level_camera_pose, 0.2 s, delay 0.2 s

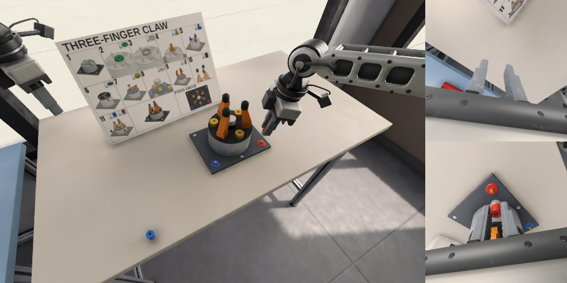R 153 404 367, -17 99 0, -2 0 -100, 17. L -373 300 342, 0 100 0, 81 0 -59, 28. Base. Head 0 52. Camera 492, 0 78 62, 100 0 0
R538601342483599500498500400017 L407575335500600500581500441028 B500500500 E500500

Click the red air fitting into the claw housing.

R539604343483599501496500400000
